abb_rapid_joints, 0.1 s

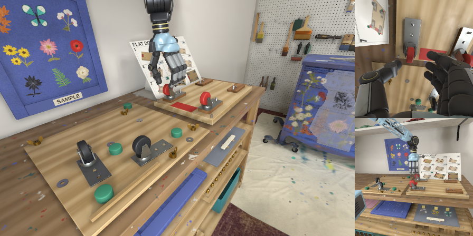R joints -4 49 -43 91 36 58 136, 715 -273 127, -5 -2 -100, -99 11 5, 61, tips 0 -43 176, 30 40 178, 0 41 178, -30 40 178. Torso joints 497. Base. Camera 357 304 321, 42 -77 -48, -89 -46 -4
MoveAbsJ [-4.0,48.9,-43.3,90.7,36.3,58.4,135.5], vmax, fine, tool0;
g_MoveTo 61.0;
Set_thumb [0.0,-43.5,175.8];
Set_index [30.3,39.9,177.8];
Set_middle [0.0,40.8,178.0];
Set_ring [-30.3,40.5,177.8];
Set_torso [497.0];
Set_base [0.0,0.0,0.0];

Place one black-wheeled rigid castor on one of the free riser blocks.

MoveAbsJ [-9.7,45.3,-44.4,97.3,36.7,56.2,139.2], vmax, fine, tool0;
g_MoveTo 60.4;
Set_thumb [0.0,-43.0,175.7];
Set_index [30.3,39.8,177.9];
Set_middle [0.0,40.4,177.9];
Set_ring [-30.3,40.7,177.8];
